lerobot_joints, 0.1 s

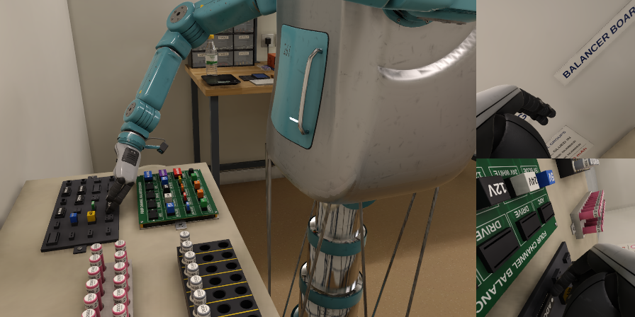R joints 70 45 -118 84 11 4 13, 480 -196 22, 53 0 -85, 0 100 0, 23, tips 14 20 124, 15 73 125, 7 43 75. L joints 99 -4 -56 72 48 -109 59, 516 -36 506, 0 0 -100, -100 0 0, 96, tips 15 12 123, 21 -106 124, 4 -106 125. Torso joints 445. Base. Camera 397 654 476, -23 -89 -39, -97 25 0
{"right_j1.pos": 70.2, "right_j2.pos": 44.6, "right_j3.pos": -118.4, "right_j4.pos": 84.4, "right_j5.pos": 11.4, "right_j6.pos": 3.5, "right_j7.pos": 13.4, "right_grip.pos": 24, "right_thumb_x.pos": 14.2, "right_thumb_y.pos": 20.1, "right_thumb_z.pos": 124.3, "right_index_x.pos": 15.0, "right_index_y.pos": 73.0, "right_index_z.pos": 125.3, "right_middle_x.pos": 6.6, "right_middle_y.pos": 43.2, "right_middle_z.pos": 74.5, "left_j1.pos": 99.2, "left_j2.pos": -3.5, "left_j3.pos": -56.0, "left_j4.pos": 72.5, "left_j5.pos": 47.7, "left_j6.pos": -109.4, "left_j7.pos": 59.0, "left_grip.pos": 100, "left_thumb_x.pos": 15.2, "left_thumb_y.pos": 12.0, "left_thumb_z.pos": 123.1, "left_index_x.pos": 21.2, "left_index_y.pos": -105.7, "left_index_z.pos": 124.2, "left_middle_x.pos": 4.1, "left_middle_y.pos": -106.2, "left_middle_z.pos": 125.3, "t1.pos": 445.0, "forward.pos": 0.0, "left.pos": 0.0, "turn_left.pos": 0.0}

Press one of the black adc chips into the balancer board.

{"right_j1.pos": 69.9, "right_j2.pos": 44.6, "right_j3.pos": -118.3, "right_j4.pos": 84.2, "right_j5.pos": 11.5, "right_j6.pos": 3.7, "right_j7.pos": 13.5, "right_grip.pos": 19, "right_thumb_x.pos": 15.2, "right_thumb_y.pos": 25.1, "right_thumb_z.pos": 124.3, "right_index_x.pos": 15.0, "right_index_y.pos": 68.1, "right_index_z.pos": 125.3, "right_middle_x.pos": 6.6, "right_middle_y.pos": 43.3, "right_middle_z.pos": 74.7, "left_j1.pos": 99.2, "left_j2.pos": -3.5, "left_j3.pos": -56.0, "left_j4.pos": 72.4, "left_j5.pos": 47.7, "left_j6.pos": -109.3, "left_j7.pos": 58.9, "left_grip.pos": 100, "left_thumb_x.pos": 15.2, "left_thumb_y.pos": 12.0, "left_thumb_z.pos": 123.1, "left_index_x.pos": 21.2, "left_index_y.pos": -105.7, "left_index_z.pos": 124.2, "left_middle_x.pos": 4.1, "left_middle_y.pos": -106.2, "left_middle_z.pos": 125.3, "t1.pos": 444.9, "forward.pos": 0.0, "left.pos": 0.0, "turn_left.pos": 0.0}
